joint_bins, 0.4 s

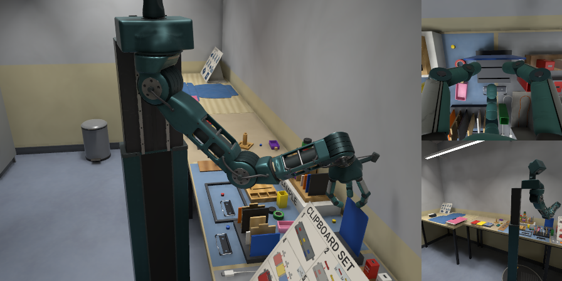R joints -52 43 80 49 -98 106, 346 504 998, 5 30 -95, 75 -64 -16, 40, tips 0 -28 152, 25 14 153, -25 14 153. Torso joints 691. Base. Camera 1028 -183 1569, -86 31 -40, 33 94 1

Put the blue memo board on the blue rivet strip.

126 149 96 121 125 128 69 128 128 128 128 128 128 128 128 128 128 128 128 128
